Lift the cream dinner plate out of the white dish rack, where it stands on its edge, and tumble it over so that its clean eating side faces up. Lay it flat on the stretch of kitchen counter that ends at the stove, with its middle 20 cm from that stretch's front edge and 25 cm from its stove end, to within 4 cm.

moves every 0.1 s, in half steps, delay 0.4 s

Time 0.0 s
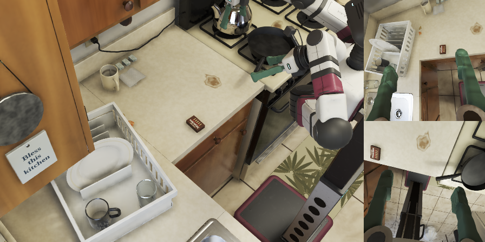C552 R558735555500600500570500571100e614699547 L568708463433567532556518581100e598685388

hold
L498498500
L489490504504500501500
L472474511509500504500
L448458518516498507500
L425448522522496508500
L402440522528492509500
L377436519532486508500
L354440511536480506500
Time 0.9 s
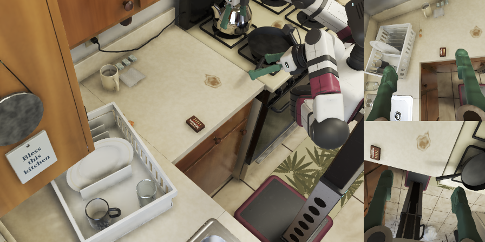C552 R558735555500600500570500571100e614699547 L562703465431563536555514582100e592685389

L333456501537472503500
L314484486536464499500
L303518470533456494500
L302558454528448489500
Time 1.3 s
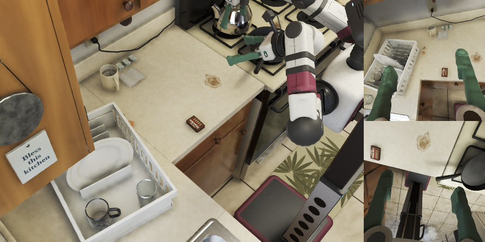C552 R558735555500600500570500571100e614699547 L536689469425551542547496588100e574689393

L313596437519444484500
L334630429513444481500
L364656424504446479500
L398664422498450478500
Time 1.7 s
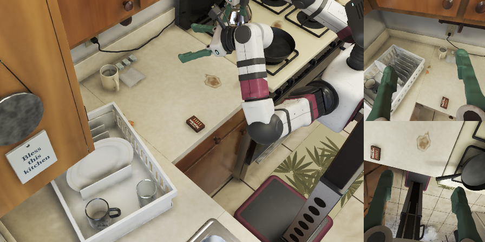C552 R557735555500600500570500571100e614699547 L499691465417546532522474594100e555702401

L431658425494454479500
L459642434490462481500
L478614447489472484500
L491580463492482489500
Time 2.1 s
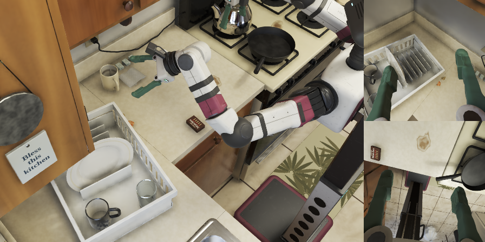C552 R557735555500600500570500571100e614699547 L465721450419558503480467592100e543720410

L499542482495490495500
L501512494
L502500500
hold
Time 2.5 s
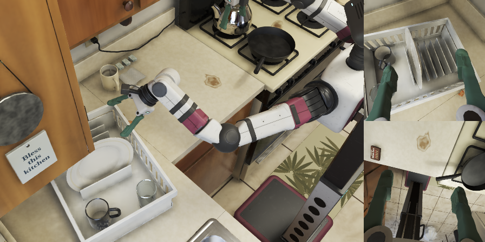C552 R557735555500600500570500571100e614699547 L456749437430568480454477586100e541731414

hold
L487516494500500500486
L470532489500500500472
L459544487
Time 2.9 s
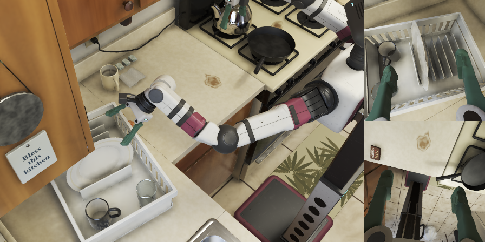C552 R558735555500600500570500571100e614699547 L456752435431569477451479585100e541732414

L455548486502500500460
L455546488502500502463
L461538489500500502460
L472528491498500502465
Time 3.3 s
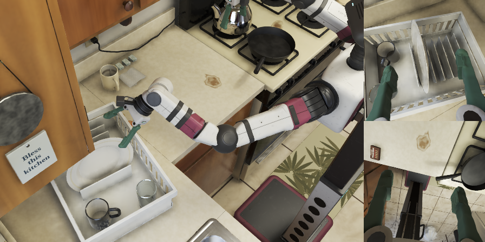C552 R558735555500600500570500571100e614699547 L451758433431569477451479585095e539735417

L480518494498500502460
L489510496
L495504497
L498502498
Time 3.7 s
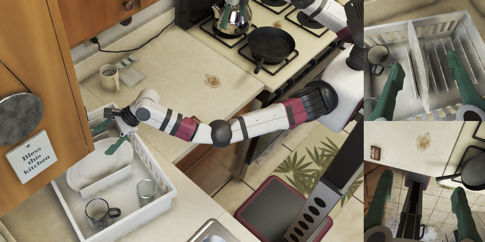C552 R557735555500600500570500571100e614699547 L443767431431569478451479584065e537737425

hold
hold
L502500502500500500470
hold
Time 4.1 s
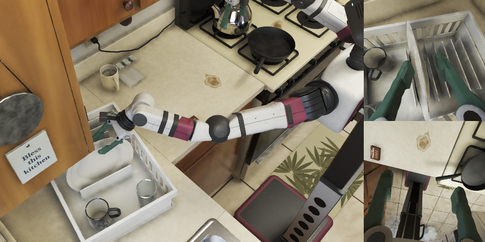C552 R558735555500600500570500571100e614699547 L440769430431569477451479585030e536737427

L500498500
hold
hold
hold
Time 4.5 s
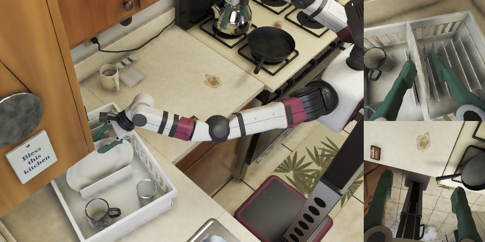C552 R558735555500600500570500571100e614699547 L440769430431569477451479585030e536737426

hold
L501496506
L501496506
L500496508
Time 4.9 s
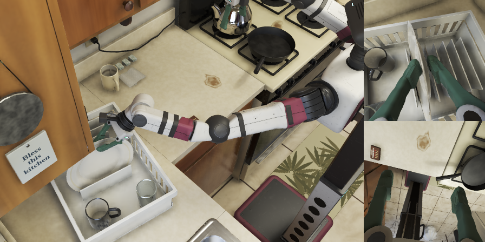C552 R557735555500600500570500572100e614699547 L441769429431569477451479584005e536737426

L500494508
L501480504
L504458501
L510432500502500502500
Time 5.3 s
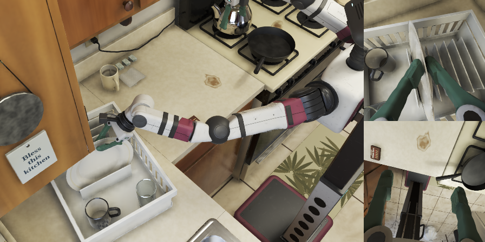C552 R557735555500600500570500571100e614699547 L440769429431569477451480585004e536737426

L518414499
L529408501
R506498499 L531416502
R504498499 L520450500
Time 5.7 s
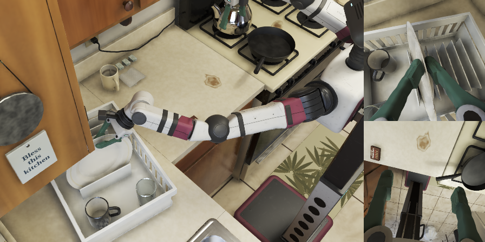C552 R557736555500600500570500571100e614699547 L441762430431569478452479585004e536733425

hold
L500498500
hold
L501496506
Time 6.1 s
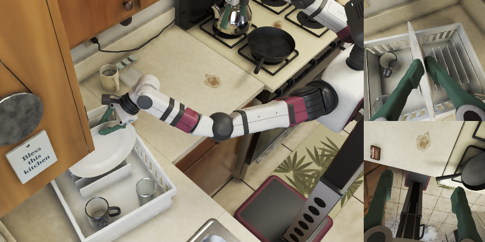C552 R558735555500600500570500571100e614699547 L446746430431569478451478585004e537728422

L501490526500508500500
L499484551498518498500
L498478578496528499500
L499474594493534497500
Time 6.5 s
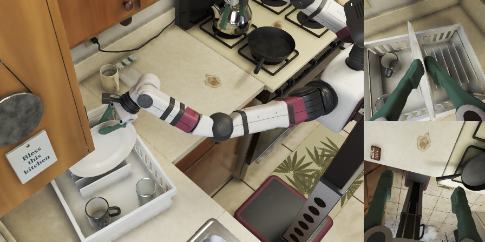C552 R557735555500600500570500571100e614699547 L445747430431569478451479585004e537728422

L506468595491536498500
L514464587489536498500
L525464581487534498500
L533464577486532499500
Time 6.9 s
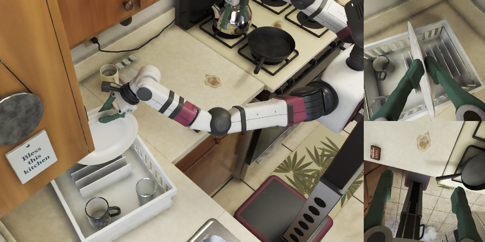C552 R557735555500600500570500571100e614699547 L445743445430570489468482593004e535727429

L543470577484532501500
L549476578482532501500
L551486578480532502500
L553492577480532502500
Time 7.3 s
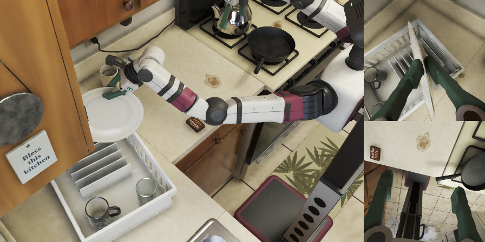C552 R557735555500600500570500571100e614699547 L449736464430571501493492599004e533726437

L553500574480532502500
L552506570482532503500
L549512568484532503500
L545516567484532501500
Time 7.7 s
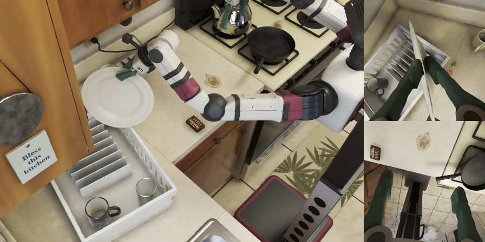C552 R557735555500600500570500571100e614699547 L461733483430571508520509597004e533729442

L537518566484534501500
L533522565484534503500
L532526563487534505500
L532528561489534504500
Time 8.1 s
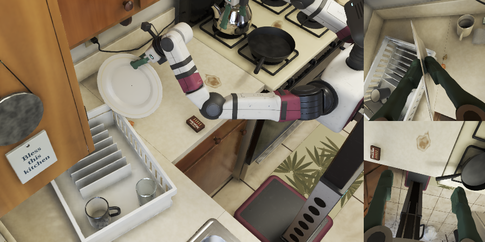C552 R557735555500600500570500571100e614699547 L470736496432571515540520589004e533734448

L531530559489534504500
L533532559489536506500
L537534556489536508500
L540534551492534510500
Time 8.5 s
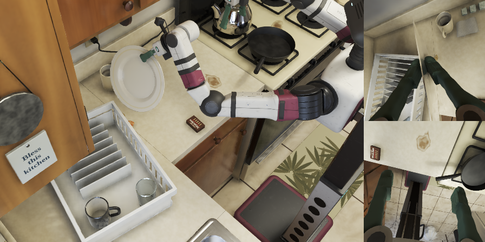C552 R557735555500600500570500571100e614699547 L476742510435572525561530573004e534739454

L545534546494534511500
L552534541494534513500
L560534536494534513500
L565536531494534513500
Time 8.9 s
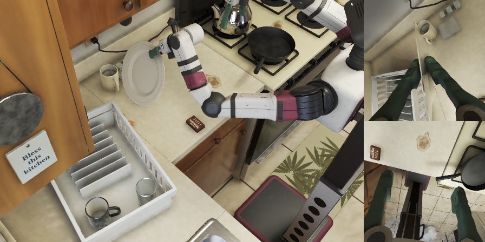C552 R557735555500600500570500571100e614699547 L484751523439571536576539552004e537747458

L568536528497534515500
L572536523499534514500
L575538519498534513500
L578540514496534513500
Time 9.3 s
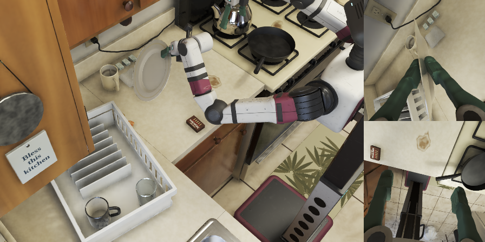C552 R557735555500600500570500571100e614699547 L496759531444566549582548530004e541758458

L578540512496534511500
L576542512496536511500
L573544511496536509500
L571546511496536509500
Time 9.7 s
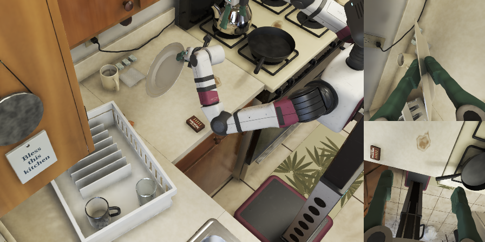C552 R557735555500600500570500571100e614699547 L512768536451562562582557507004e548770455

L567548510496536509500
L565550508496536511500
L558554503497532515500
L546560497495530519500
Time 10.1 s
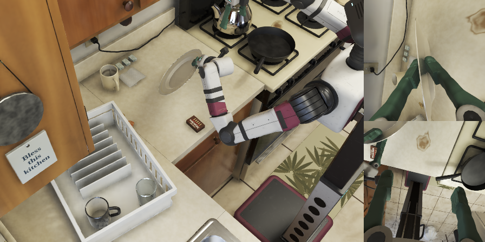C552 R557735555500600500570500571100e614699547 L528778538465561571576562484004e557781452

L535562489496526521500
L524564485496520521500
L516564487496516521500
L512562490495514519500
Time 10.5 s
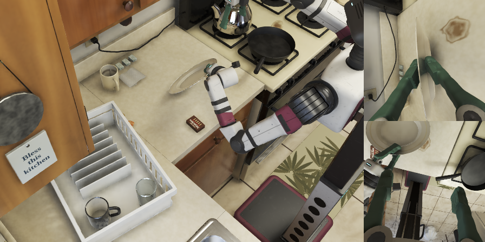C552 R558735555500600500570500571100e614699547 L540791540478560576563569464004e569790449

L509558494495512517500
L507552497495512515526
L506544497496510513500
L502538498498508511500
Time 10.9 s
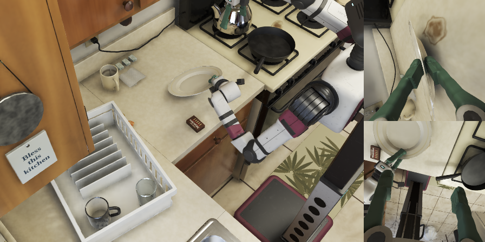C552 R558735555500600500570500571100e614699547 L544805537478559578546576455003e580796444

L502526500497506507500
L500514500
L500506500
R500500500
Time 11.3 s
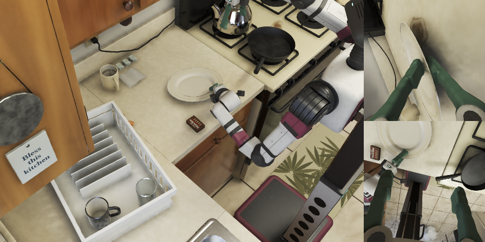C552 R558735555500600500570500571100e614699547 L545816536478558578533580450009e587798443

hold
hold
hold
hold
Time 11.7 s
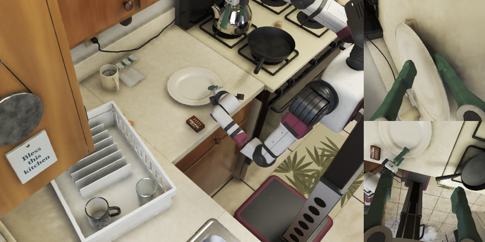C552 R558735555500600500570500571100e614699547 L545817536478559578532580449032e587798443

L505500493487500496500
L511502484476498490500
L514500477476498490500
L517500472482498493500
L522498465491498496500
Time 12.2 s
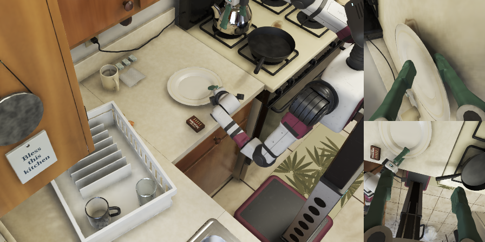C552 R558735555500600500570500571100e614699547 L545817536479560577532579448032e587798444

L527496460493500497508
L531484458496500499500
L532470455496500499522
L527448460
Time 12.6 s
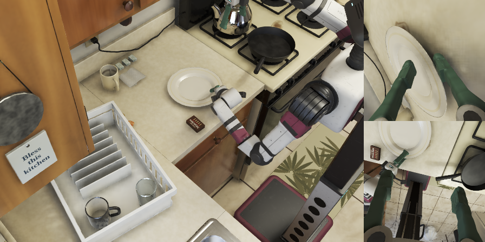C552 R557735555500600500570500571100e614699547 L549818531481572567538568437032e586798443

L521428470500500498527
L514422479
L508430488
L503456495498500500500
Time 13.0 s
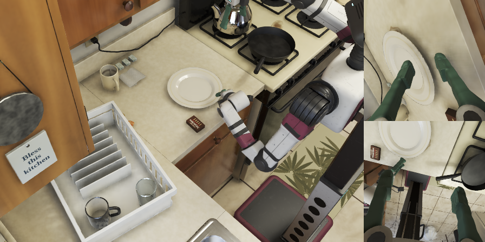C552 R558735555500600500570500571100e614699547 L556810520482574565538566435049e586797436

hold
hold
hold
hold
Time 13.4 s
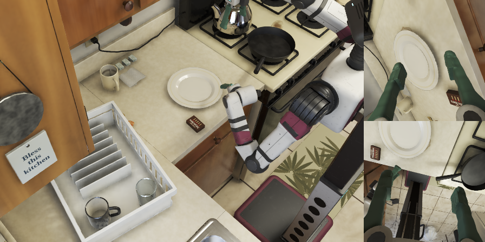C552 R558735555500600500570500571100e614699547 L558797517482574565539566435068e575793435

hold
hold
hold
hold
